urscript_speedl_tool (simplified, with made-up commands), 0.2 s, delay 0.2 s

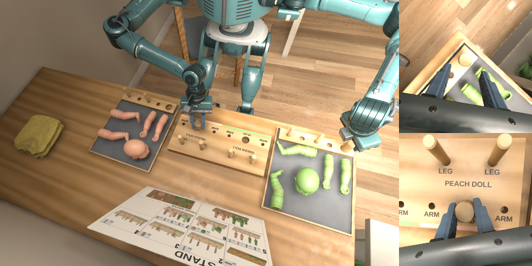R -64 703 378, -3 93 -38, -100 0 7, 27. L 437 639 269, 36 93 7, 19 0 -98, 48. Base. Camera 755, -8 90 44, 100 8 0

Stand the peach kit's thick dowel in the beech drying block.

right: speedl(in_tool([0.000, 0.000, 0.000, 0.00, 0.00, 0.00]), a=5)
right: rq_move(144)
left: speedl(in_tool([0.000, 0.000, 0.000, 0.00, 0.00, 0.00]), a=5)
left: rq_move(144)
set_base([0.000, 0.000, 0.00])
